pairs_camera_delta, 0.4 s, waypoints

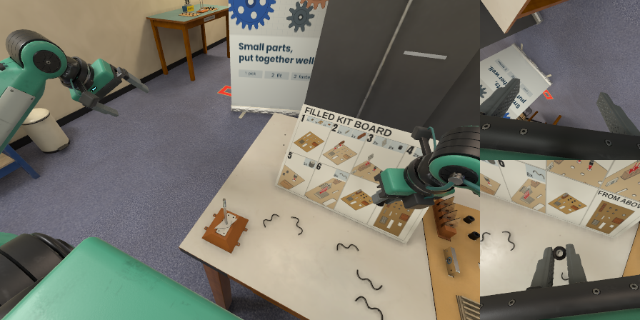R 339 92 494, 2 46 89, 100 3 -4, 18. L -317 -169 591, 33 15 93, -83 51 21, 110. Base. Camera 1385, 0 -72 -70

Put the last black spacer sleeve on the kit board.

R: position x=+130 y=+6 z=-7 rotation rx=+4.2 ry=+17.7 rz=+15.1 grip=-18 | L: position x=+0 y=+0 z=+0 | base forward=+0 left=+0 turn_left=+0.0
